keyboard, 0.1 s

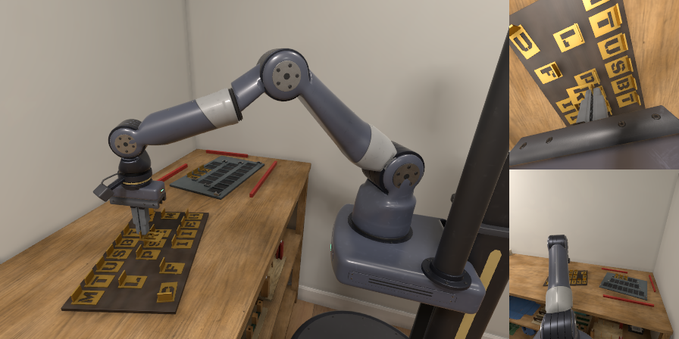R -264 389 559, -4 100 1, -99 -4 11, 2. Base. Camera 468, 0 39 92, 100 -1 0

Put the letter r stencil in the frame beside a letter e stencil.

> d3 w23 e1 x2
